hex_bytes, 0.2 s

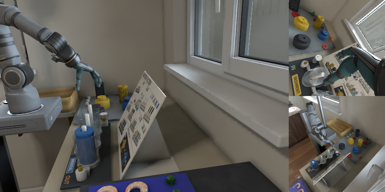R -251 218 888, 1 100 -2, 78 0 62, 79, tips 13 -6 104, 18 85 105, 4 84 106. Base. Camera 449, -2 29 96, 100 5 0

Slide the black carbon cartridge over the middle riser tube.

A5295C7D980080080006C800800800800800800800800800800800800
